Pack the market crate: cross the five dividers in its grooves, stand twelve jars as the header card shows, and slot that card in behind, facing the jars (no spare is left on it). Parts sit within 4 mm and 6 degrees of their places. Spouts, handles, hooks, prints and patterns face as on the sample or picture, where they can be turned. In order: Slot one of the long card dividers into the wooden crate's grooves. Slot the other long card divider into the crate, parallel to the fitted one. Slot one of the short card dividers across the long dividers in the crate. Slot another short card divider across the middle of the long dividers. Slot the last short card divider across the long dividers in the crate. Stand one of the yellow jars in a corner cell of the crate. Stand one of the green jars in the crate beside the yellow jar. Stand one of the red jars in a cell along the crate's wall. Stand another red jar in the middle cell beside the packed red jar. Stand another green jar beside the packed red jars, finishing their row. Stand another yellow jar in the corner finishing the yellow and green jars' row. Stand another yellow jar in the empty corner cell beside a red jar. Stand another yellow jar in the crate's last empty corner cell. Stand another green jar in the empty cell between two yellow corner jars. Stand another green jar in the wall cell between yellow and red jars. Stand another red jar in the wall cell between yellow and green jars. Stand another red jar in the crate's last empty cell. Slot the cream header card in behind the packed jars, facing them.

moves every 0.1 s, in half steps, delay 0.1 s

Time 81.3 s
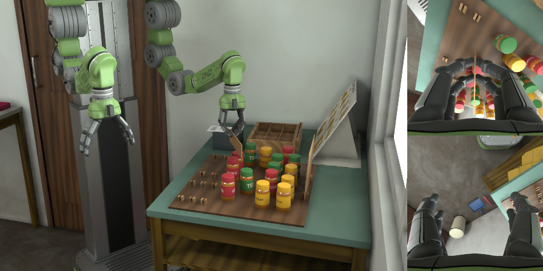C519 R429622572500600500580500560126t518426647i518574647m482574647r482426647e394585636 L529637644499600499598501520000t519506645i518493645m482494646r482506646e480603698

L548500609503466499500
L548500609503466499500
L547502606502464501500
L548500604500464500500
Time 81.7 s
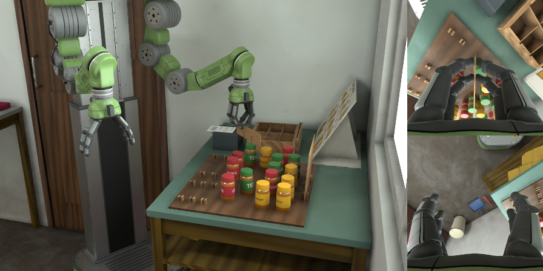C519 R429622572500600500580500561126t518426647i518574647m482574647r482426647e394585636 L540637669500600500589501546000t519506645i518493645m482494646r482506646e479603708

L547500606501466498500
L547500606503466499500
L547502606503464499500
L547504606503464499500
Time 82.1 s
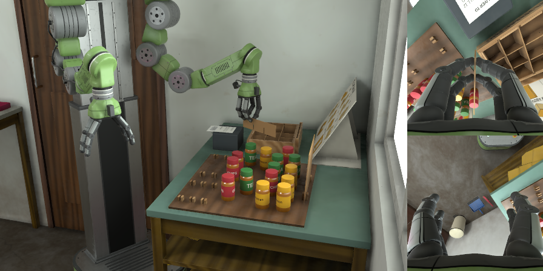C519 R429622572500600500580500561126t518426647i518574647m482574647r482426647e394585636 L548638688499600499577501564000t519506645i518493645m482494646r482506646e480603711

L547510606503466499500
L548512604501466498500
L548516601501466498500
L544522599503466499500
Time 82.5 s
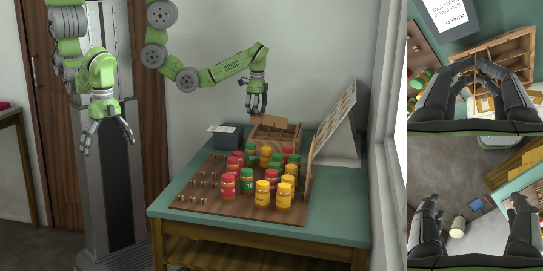C519 R429622572500600500580500561126t518426647i518574647m482574647r482426647e394585636 L558640709499600499558501581000t519506645i518493645m482494646r482506646e487604715

L538526590503466499500
L529524568501464498500
L517518543501466498500
L507508519501480498500
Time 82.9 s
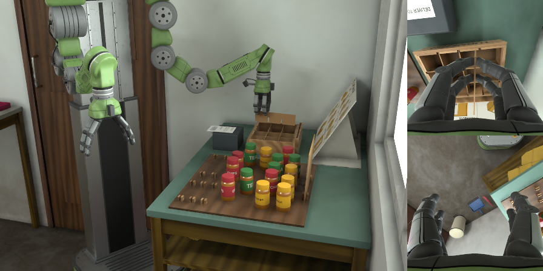C519 R429622572500600500580500561126t518426647i518574647m482574647r482426647e394585636 L566645728499600500536501593000t519506645i518493645m482494646r482506646e494606721

hold
hold
hold
Le491456499
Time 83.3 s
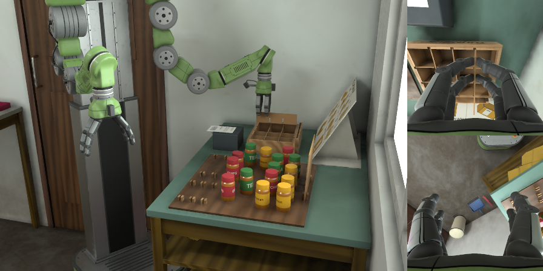C519 R429622572500600500580500561126t518426647i518574647m482574647r482426647e395585636 L567646730499600500528500596000t519506645i518493645m482494646r482506646e495607721

L499498502
L500500500501500503500
L500502500500500507500
L501506498502500508500
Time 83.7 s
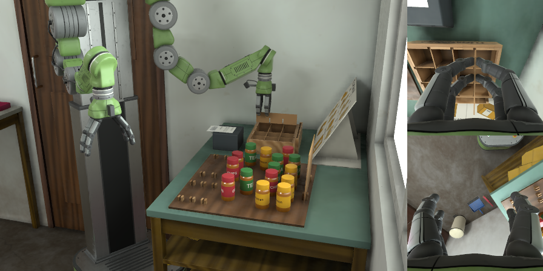C519 R429622572500600500580500561126t518426647i518574647m482574647r482426647e395585636 L568646730498600500528500596000t519506645i518493645m482494646r482506646e495607721

L501512498502500508500
L503518499e510496499
L506516499e507498500
L501518498498500496500
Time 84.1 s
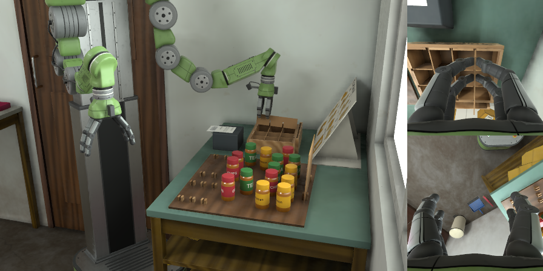C519 R429622572500600500580500561126t518426647i518574647m482574647r482426647e395585636 L569649730493600501528501596000t519506645i518493645m482494646r482506646e498605721

L494526501498500489500
L491526503496500488500
L493514503498500492500
L497502501
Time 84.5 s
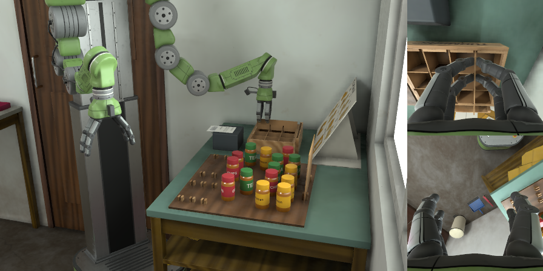C519 R429622572500600500580500561126t518426647i518574647m482574647r482426647e395585636 L568654730499600499528501596000t519506645i518493645m482494646r482506646e494609721

hold
hold
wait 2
L496498499
hold
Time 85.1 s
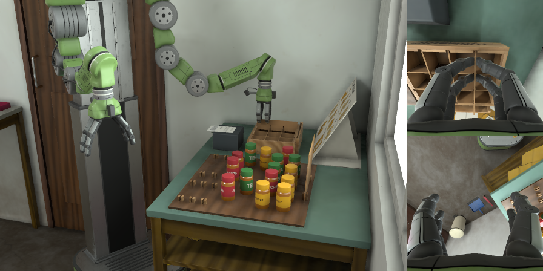C519 R429622572500600500580500561126t518426647i518574647m482574647r482426647e395585636 L568654730500600499528501596000t519506645i518493645m482494646r482506646e494609721

hold
hold
L497514501
L497530501
L497538501
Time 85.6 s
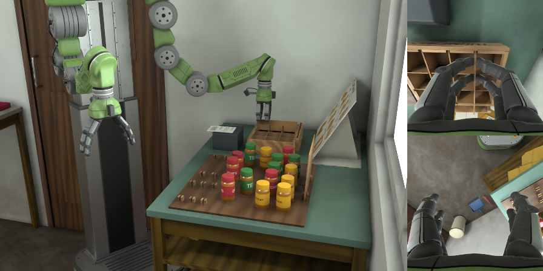C519 R429622572500600500580500561126t518426647i518574647m482574647r482426647e395585636 L568657730500600499528501596000t519506645i518493645m482494646r482506646e493610721

L497538501
L496528499
L494518501t500485492i500524487m500524487r500476487
Lt500495497i500509496m500509496r500491496
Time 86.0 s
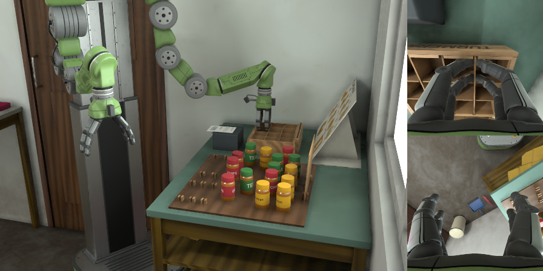C519 R429622572500600500580500560126t518426647i518574647m482574647r482426647e395585636 L568663730500600499528501596000t519506645i518493645m482494646r482506646e493612721

Lt500501500i500499500m500499500r500501500
Lt500501500i500499500m500499500r500501500
Lt500501500i500498500m500498500r500501500
L496500499t500502500i500498500m500498500r500502500
Lt500503500i500496500m500497500r500503500
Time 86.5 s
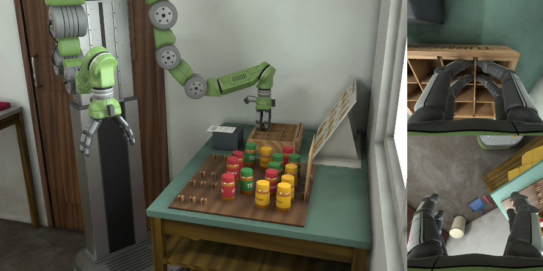C519 R429622572500600500580500560126t518426647i518574647m482574647r482426647e394585636 L568664730500600499528501596000t519508645i518492646m482491646r482509646e492612721

Lt500503500i500496500
L494496501t500503500
L496484502t500503500i500495501
L497464501
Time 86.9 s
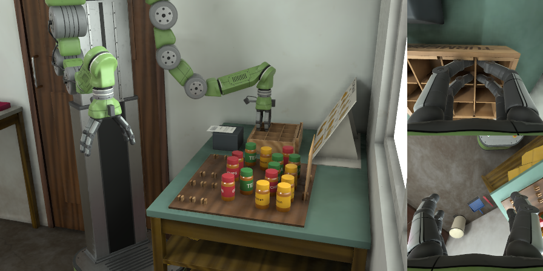C519 R429622572500600500580500561126t518426647i518574647m482574647r482426647e394585636 L568664730500600499528501596005t518511645i518490645m482489646r482511646e492612721

L497434498
L497410491t500503500i500496500m500496500r500504500
L495398475500506500500t500509501i500491500m500490500r500510500
L494400455499514502500t500514501i500487500m500485500r500515500
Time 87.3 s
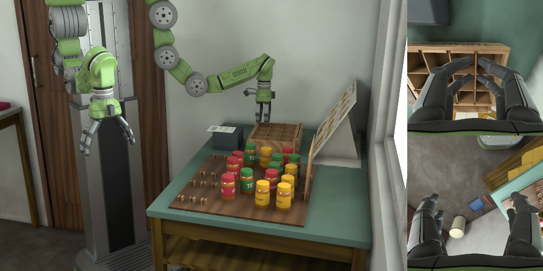C519 R429622572500600500580500561126t518426647i518574647m482574647r482426647e394585636 L568652729500600499528501596011t518513645i518486646m482488646r482512646e493609721

L492412432499520502500i500489501m500487500r500513500
L489426416500522500500
L486444402500522500500
L485458396500520500500t500501500
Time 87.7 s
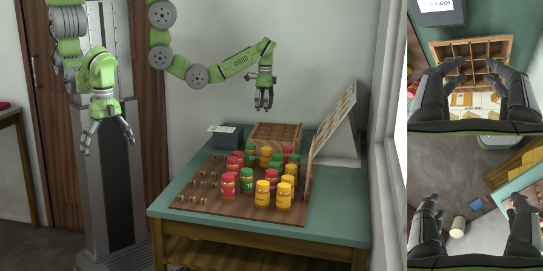C519 R429622572500600500580500560126t518426647i518574647m482574647r482426647e395585636 L566633714500600500541500591038t518527646i518473647m482473646r482527646e494597715

L484470394499520502500i500499500
L486480392499522502500
L485488389500522500500
L486492387498520499500
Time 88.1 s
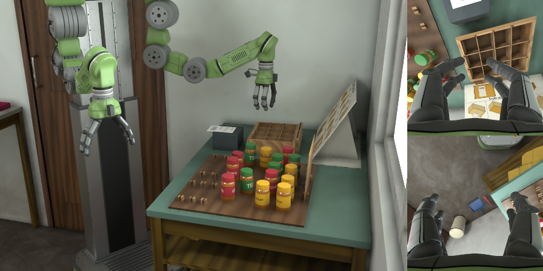C519 R429622572500600500580500561126t518426647i518574647m482574647r482426647e395585636 L564628694499600500553500585039t518528646i518472647m482472646r482528646e494593710

L485496389498520499500
L485498389497522501500
L485498389497522501500
L487498390498520499500
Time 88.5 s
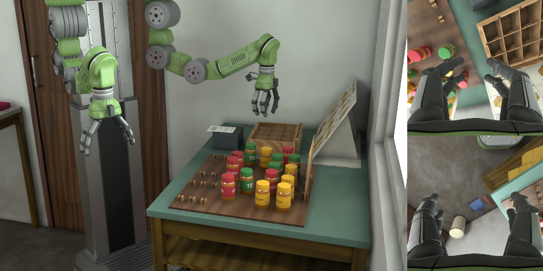C519 R429622572500600500580500561126t518426647i518574647m482574647r482426647e394585636 L562627670500600500565500576039t518528646i518472647m482472646r482528646e497592701

L486498395498520499500
L486498402498522499500
L489498426498522499500
L492498451498520499500
